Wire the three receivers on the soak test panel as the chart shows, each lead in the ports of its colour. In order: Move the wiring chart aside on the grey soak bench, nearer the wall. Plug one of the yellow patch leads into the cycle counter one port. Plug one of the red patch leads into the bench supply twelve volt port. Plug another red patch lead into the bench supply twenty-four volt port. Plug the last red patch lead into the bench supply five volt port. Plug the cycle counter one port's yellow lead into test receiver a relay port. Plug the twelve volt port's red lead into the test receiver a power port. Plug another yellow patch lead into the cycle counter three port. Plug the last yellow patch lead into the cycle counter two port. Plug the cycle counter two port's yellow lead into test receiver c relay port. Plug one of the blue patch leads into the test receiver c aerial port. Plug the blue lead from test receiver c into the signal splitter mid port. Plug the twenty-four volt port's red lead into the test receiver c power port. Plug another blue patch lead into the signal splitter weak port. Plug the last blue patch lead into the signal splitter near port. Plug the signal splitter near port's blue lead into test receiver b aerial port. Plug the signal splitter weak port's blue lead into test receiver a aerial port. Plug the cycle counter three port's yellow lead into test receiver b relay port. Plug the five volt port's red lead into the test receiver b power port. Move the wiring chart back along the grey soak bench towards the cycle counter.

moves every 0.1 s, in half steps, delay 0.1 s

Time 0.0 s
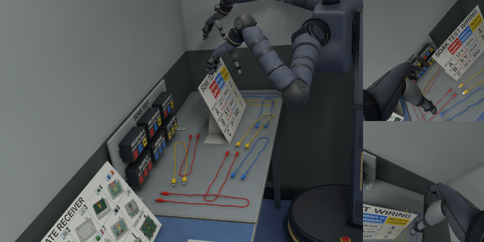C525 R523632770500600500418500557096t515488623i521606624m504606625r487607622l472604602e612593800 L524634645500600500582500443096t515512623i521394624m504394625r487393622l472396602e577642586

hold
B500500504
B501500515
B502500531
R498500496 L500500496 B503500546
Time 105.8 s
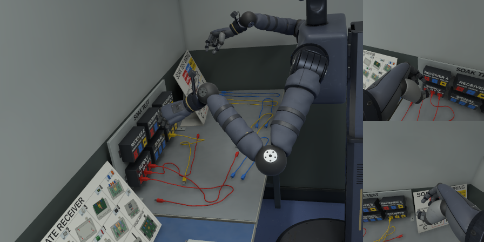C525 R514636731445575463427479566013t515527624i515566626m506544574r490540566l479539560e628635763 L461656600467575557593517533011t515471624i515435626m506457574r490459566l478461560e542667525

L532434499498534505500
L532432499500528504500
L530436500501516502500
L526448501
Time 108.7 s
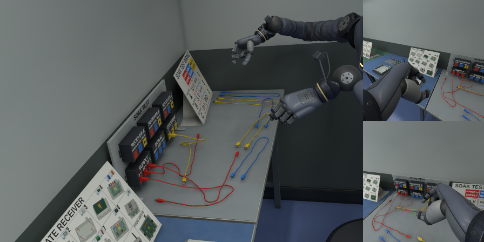C525 R537636670464575444407479531013t515527624i515566626m506544574r490540566l479539560e628635744 L551636532454575548585521549011t515471624i515435626m506457574r490459566l478461560e648654484

R495500493 B553503571
L498500498 B554503572
L502500498 B553503571
B549503565
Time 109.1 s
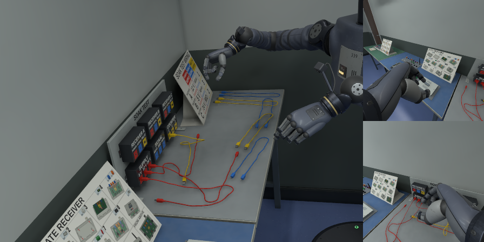C525 R506636635477575438403479511013t515527624i515566626m506544574r490540566l479539560e581636727 L548637503446575538573520565011t515471624i515435626m506457574r490459566l478461560e653654476

R504498499 B541502556
L504498501 B532502542
B521501527
R507496508 L504494506 B509501511
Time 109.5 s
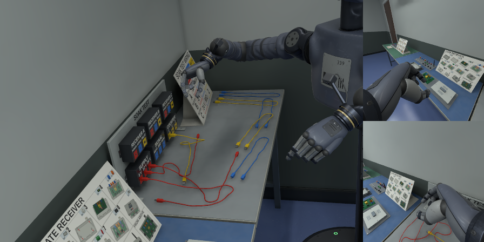C525 R487637602488575435402479495013t515527624i515566626m506544574r490540566l479539560e545636706 L550637479440575528562520576011t515471624i515435626m506457574r490459566l478461560e659654471

R506496510 L503496508
hold
hold
hold
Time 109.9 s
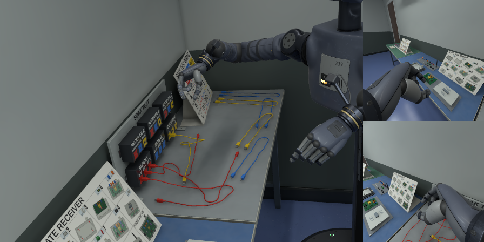C525 R486636600488575435403479493013t515527624i515566626m506544574r490540566l479539560e541635704 L551636478439575527560521577011t515471624i515435626m506457574r490459566l478461560e659654470

hold
hold
R501500503
hold
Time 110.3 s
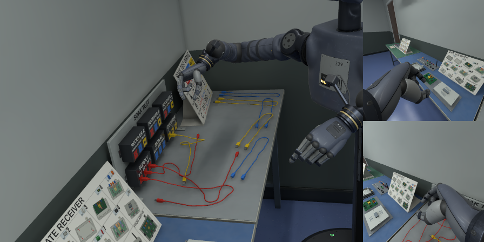C525 R486636599488575435402479493013t515527624i515566626m506544574r490540566l479539560e542635704 L551637477440575527560520577011t515471624i515435626m506457574r490459566l478461560e659654470

hold
E498500
E481500
E452500
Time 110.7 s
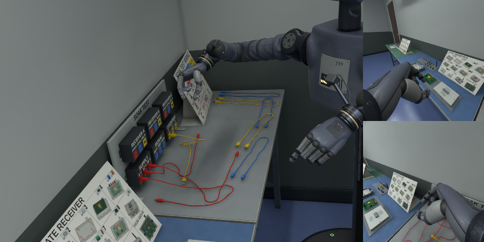C525 R486636600488575435403479493013t515527624i515566626m506544574r490540566l479539560e542635704 L551637478440575527560521577011t515471624i515435626m506457574r490459566l478461560e659654470

E422500
E406500
E410500
E435500
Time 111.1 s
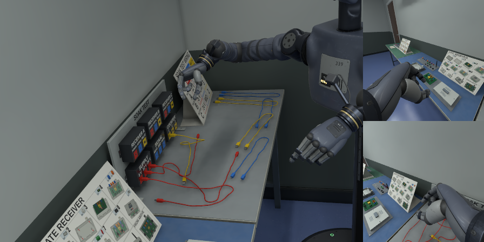C525 R486636600488575435403479493013t515527624i515566626m506544574r490540566l479539560e542635704 L551637478440575527560521577011t515471624i515435626m506457574r490459566l478461560e659654470

hold
hold
hold
hold
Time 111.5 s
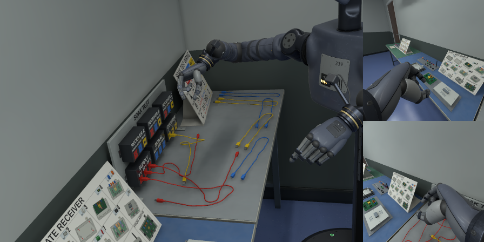C525 R486636600488575435403479493013t515527624i515566626m506544574r490540566l479539560e542635704 L551637478440575527560521577011t515471624i515435626m506457574r490459566l478461560e659654470

hold
hold
R494522506t500499500i500501500
R489550514500502498500
R483576525500502494500
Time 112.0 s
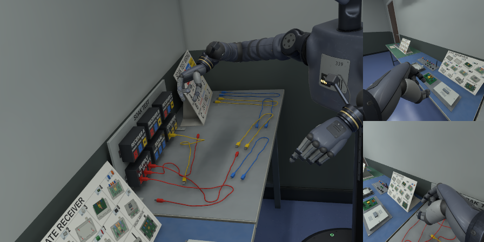C525 R485640600489575435402479493014t515527624i515567626m506544574r490540566l479539560e542635705 L551637478440575527560521577011t515471624i515435626m506457574r490459566l478461560e659654470

R479592531500504492500
R475602533498506492500
R475604531498506492500
R477602531500506492500
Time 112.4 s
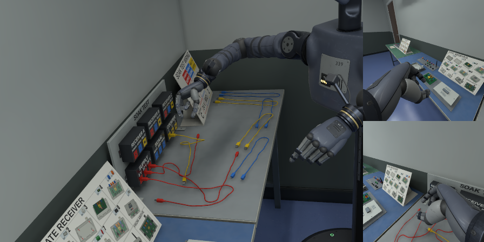C525 R481657606490575435401484496014t515526624i515567626m506544574r490540566l479539560e548633710 L551637478440575527560521577011t515471624i515435626m506457574r490459566l478461560e659654470

R477602531500506492500
R477602531500506490500
R475602531498504490500
R475602531498504492500
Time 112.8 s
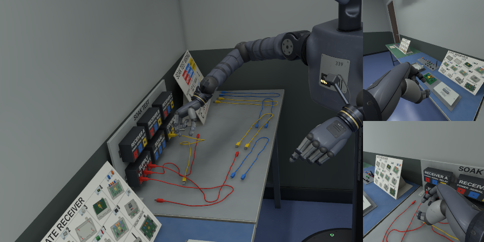C525 R475681613493575434400491500014t515526624i515567626m506544574r490540566l479539560e550638710 L551637478440575527560521577011t515471624i515435626m506457574r490459566l478461560e659654470

R477604531500506492500
R477602529500506492500e501540484
R477600527498506492500e497538480
R483590519500506494500
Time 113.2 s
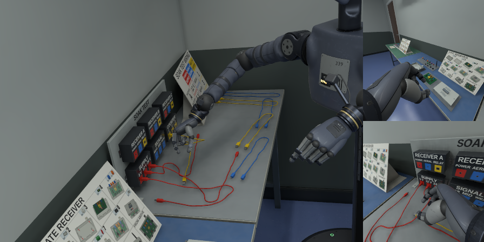C525 R471701619496575434400497503014t515526624i515567626m506544574r490540566l479539560e551647707 L551637478440575527560521577011t515471624i515435626m506457574r490459566l478461560e659654470

R488578510
R494560502
R498542496500500500500
R500522496
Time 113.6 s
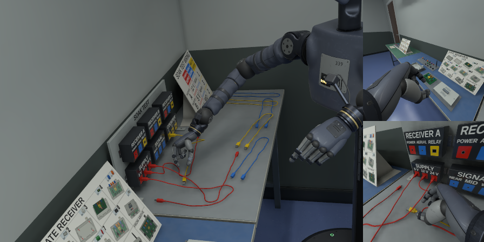C525 R468719621496574433400500506014t515526624i515567626m506544574r490540566l479539560e551655703 L551637478440575527560521577011t515471624i515435626m506457574r490459566l478461560e659654470

hold
hold
hold
R500516492
R499530486
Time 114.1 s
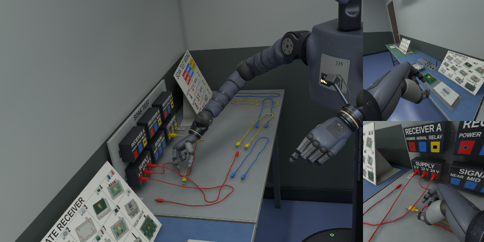C525 R468721621496574433400500506014t515526624i515567626m506544574r490540566l479539560e551656701 L551637478440575527560521577011t515471624i515435626m506457574r490459566l478461560e659654470

R499534482
R497530484
R499524486
R500514488
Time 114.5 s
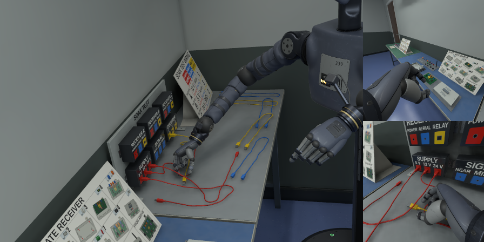C525 R468727618496574433400500505014t515526624i515567626m506544574r490540566l479539560e551662697 L551637478440575527560521577011t515471624i515435626m506457574r490459566l478461560e659654470

R499506486
R499506484
R499506482
R499508484
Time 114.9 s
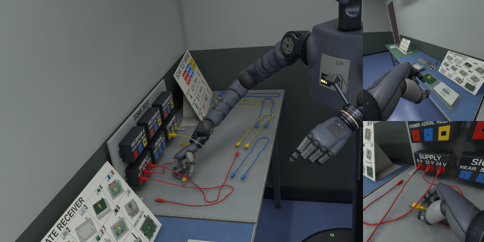C525 R468729615496574433400500506014t516527624i515567626m506544574r490540566l479539560e551665695 L551637478440575527560521577011t515471624i515435626m506457574r490459566l478461560e659654470

Rt499499500
hold
Rt499503501i500495500
Rt499504500
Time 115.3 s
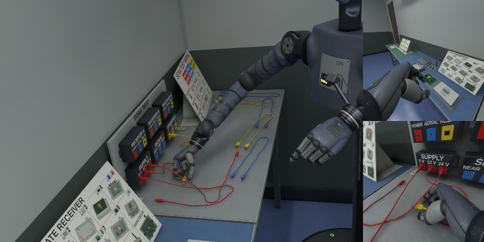C525 R468729613496574433400499506014t516527624i515567626m506544574r490540566l479539560e550666693 L551637478440575527560521577011t515471624i515435626m506457574r490459566l478461560e659654470

Rt499505500i500494500
Rt499506500i501493500
R500508498i501493500
Rt499506500i501493500
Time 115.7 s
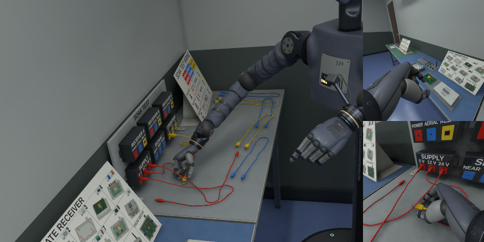C525 R468729613496574433400499506008t516530625i516561626m506544574r490540566l479539560e550666693 L551637478440575527560521577011t515471624i515435626m506457574r490459566l478461560e659654470

Rt498503499i500496499
Rt499513496i502486495m500500499r500500499l500501499
Rt500522492i503477491m500500497r500500497l501500497
Rt501529489i505473488l501500497
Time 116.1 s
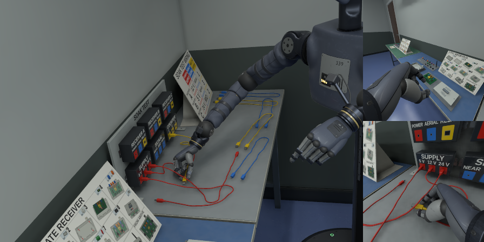C525 R468729613496574433400500506004t517531625i516557626m506544574r490540566l478539559e550666693 L551637478440575527560521577011t515471624i515435626m506457574r490459566l478461560e659654470

Rm500500497r500500497l501501497
Rm500500497r500500497l501501497
Rm500500497
Rm500500497r500500497l500500498
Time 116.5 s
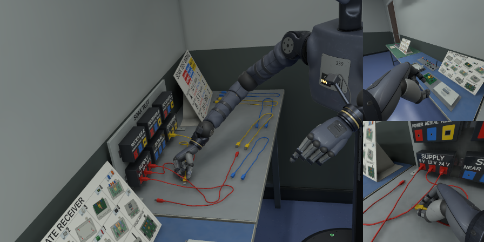C525 R468729613496574433400500506003t516532625i516556626m506544570r490540562l479540556e550666693 L551637478440575527560521577011t515471624i515435626m506457574r490459566l478461560e659654470

hold
Rm500500497r500501497l500500498
R500506502
R502502510m500500497r500501498l500501498
R503496520
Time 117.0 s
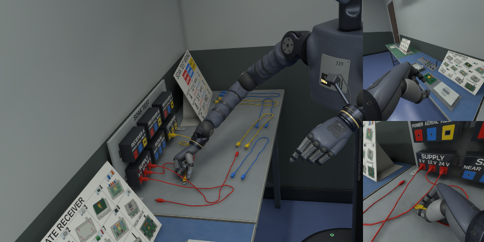C525 R468729613496574433400500505003t516532625i516556626m506544566r490541558l479540552e550666693 L551637478440575527560521577011t515471624i515435626m506457574r490459566l478461560e659654470

R501490534m500501497r500501499
R502484544t502524491i505477490l500501499
R504474544t502517495i503484494r500501499
R503470536t501514496i502486495r499501499
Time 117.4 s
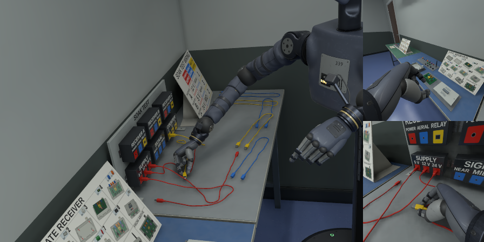C525 R468727620496575433400500506003t515532625i516556626m506545563r490542557l478541551e551661698 L551637478440575527560521577011t515471624i515435626m506457574r490459566l478461560e659654470

R501478522t502514496r499501499
Rt502515496
Rr500501500
hold
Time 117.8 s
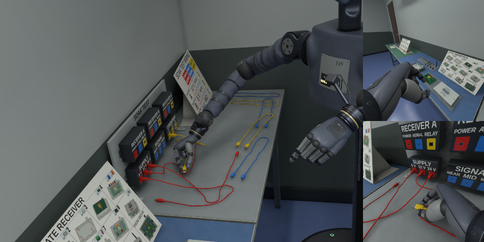C525 R468723624496575433400500506004t516532625i516556626m506545563r490542556l478542551e551656702 L551637478440575527560521577011t515471624i515435626m506457574r490459566l478461560e659654470

hold
R502482504
R502462506500502500500
R504452506500512502500
R506454504498524502500
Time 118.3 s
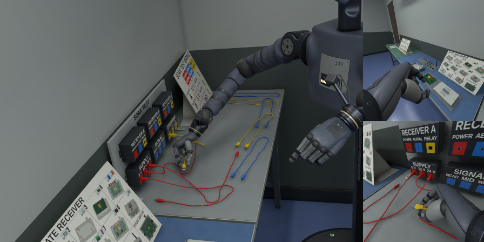C525 R468720625496574433400500506004t516532625i516556626m506545563r490543556l478542551e551654704 L551637478440575527560521577011t515471624i515435626m506457574r490459566l478461560e659654470

R504458506498532504500t502516495i503485495e550548500
R502462506500536506500t502519494i503483493e550558488
R504466506500538506500t503521493i504480492e547564478
R504468504500538506500t503523492i504477490e541564469
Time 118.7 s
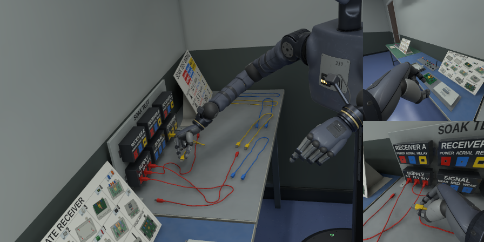C525 R469710626480574436404497527004t516532625i516557626m506545562r490543556l478542551e561662704 L551637478440575527560521577011t515471624i515435626m506457574r490459566l478461560e659654470

R504468504500538506500t504525491i502475489e531560461
R504466502500540504500t506527489i499473486e522556455
R504466500500540504500i504473487e512550452
R502466498502538504500i505474488
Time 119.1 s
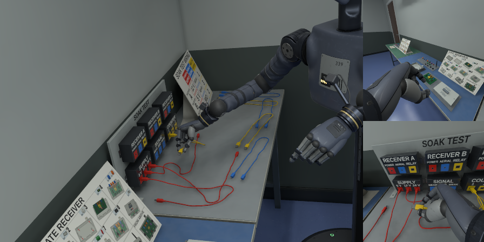C525 R469703628460573445416494553003t515533625i516557626m506545562r490543556l478542551e568675697 L551637478440575527560521577011t515471624i515435626m506457574r490459566l478461560e659654470

R502468498502538502500
R500468498500538502500
R500466496500538502500
R498466494502538500500
